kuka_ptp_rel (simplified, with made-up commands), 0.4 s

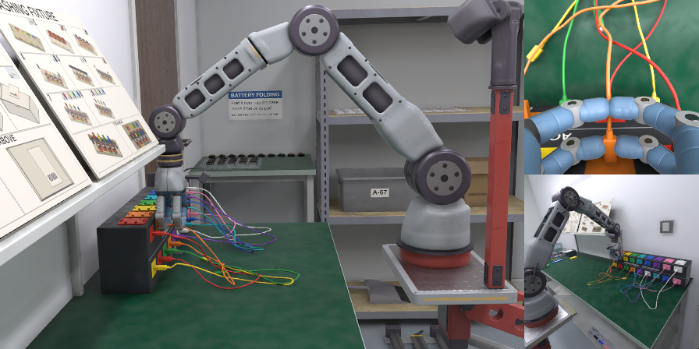R joints -1 35 91 1 54 -89, 889 9 116, 0 1 -100, 1 100 1, 0, tips 18 -8 130, 18 5 131, -18 9 129, -18 -13 129. Torso joints 403. Base. Camera 656 1373 476, 2 -99 -17, -100 -1 -2

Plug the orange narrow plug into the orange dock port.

PTP_REL {A1 0.01, A2 -0.91, A3 1.71, A4 0.01, A5 -0.83, A6 -0.03}
GRIP(4.9)
SET_thumb({thumb_x 0.0, thumb_y -26.9, thumb_z 12.6})
SET_index({index_x 0.0, index_y 37.3, index_z 22.0})
SET_middle({middle_x 0.0, middle_y 31.1, middle_z 18.8})
SET_ring({ring_x 0.0, ring_y -28.1, ring_z 17.1})
